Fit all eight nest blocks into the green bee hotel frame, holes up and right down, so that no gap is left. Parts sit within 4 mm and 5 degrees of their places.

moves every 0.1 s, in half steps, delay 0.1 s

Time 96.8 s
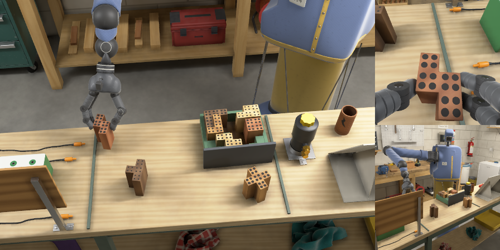C552 R421788481490576435401500515049t500465676i515536678m485536678e432698644

R521452503500506500500
R557448506500516500500
R592456509500528500500e505468485
R614464509500536500500
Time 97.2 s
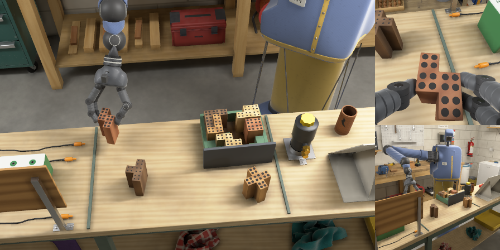C552 R431778483483575437404500526049t500465676i515536678m485536678e432694644

R624472510501538502500
R621478509501538502500
R618476509500536500500
R610478507502534499500
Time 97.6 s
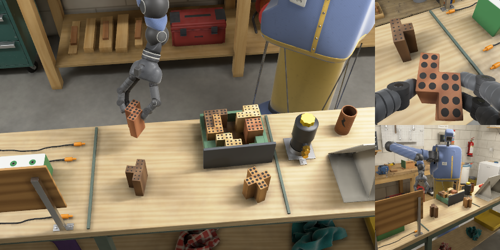C552 R456773485465575444415500553049t500465676i515536678m485536678e435681625

R598480507502532499500
R594482508503530501500
R592482509503528501500
R591482507503528501500e567428372
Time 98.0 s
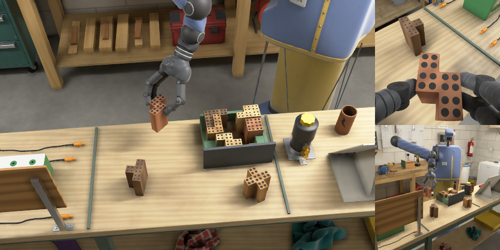C552 R475770488454575453429500570049t500465676i515536678m485536678e445665598

R585484506503526501500e576430378
R583484505503526501500e581436387
R579486508502526499500e590434400
R579486508502526499500e603426406
